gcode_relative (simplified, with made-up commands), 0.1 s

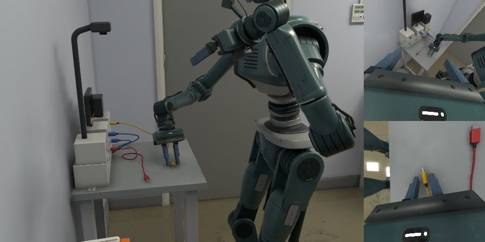R 381 -62 15, -9 42 -90, 97 23 1, 28. L 316 280 447, 45 -74 -50, -84 -54 3, 110. Base. Camera 554 1237 576, -15 -94 -29, -99 17 -2

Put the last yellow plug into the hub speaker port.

T1 G91 G1 X0.0 Y0.0 Z0.0 A0.0 B0.0 C0.0 S1.9
